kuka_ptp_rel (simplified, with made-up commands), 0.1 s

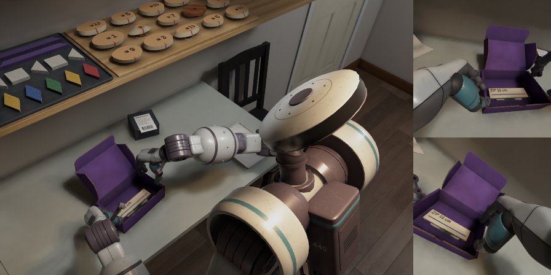R joints 64 27 -60 120 19 -95 60, 619 27 910, 1 0 -100, 99 11 1, 54, tips 21 21 153, 30 95 155, 6 96 155. L joints 16 25 7 126 42 -75 42, 577 238 882, 7 -61 -79, -96 -25 11, 24, tips 27 -35 153, 30 -78 154, 6 -81 155. Torso joints 492. Base. Camera -151 662 2087, 45 -56 -69, -73 -67 7

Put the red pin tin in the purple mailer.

R: PTP_REL {A1 -0.71, A2 2.71, A3 1.25, A4 1.06, A5 1.22, A6 1.35, A7 -0.81}
R: GRIP(65.7)
R: SET_thumb({thumb_x 0.0, thumb_y -1.6, thumb_z 0.0})
R: SET_index({index_x 0.0, index_y 1.5, index_z 0.0})
R: SET_middle({middle_x 0.0, middle_y 1.5, middle_z 0.0})
L: GRIP(24.4)
